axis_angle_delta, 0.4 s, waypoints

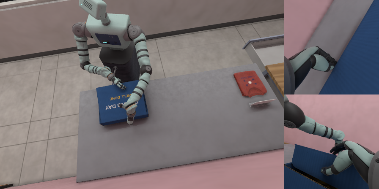R 442 186 932, 16 82 -55, 73 28 63, 54, tips 13 7 104, 18 73 105, 3 73 105. L 690 283 862, -24 -2 -97, -97 -8 24, 0, tips 12 -37 104, 19 -44 106, 4 -42 105. Base. Camera 896 464 1889, -38 -12 -92, -17 98 -6

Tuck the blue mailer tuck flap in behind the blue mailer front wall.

right position: -0.1 0.0 -1.5; rotation: 0.36 -0.93 0.01 3.3; gripper: 5.0; thumb: -0.4 0.4 0.0; index: 0.0 0.1 0.0; middle: 0.0 0.0 0.0
left position: 0.0 0.0 -0.1; rotation: 0.64 -0.68 -0.36 0.1; thumb: 0.0 -0.2 0.0; index: -0.1 0.4 -0.1; middle: -0.1 0.2 -0.1
base: 0.0 0.0 0.0
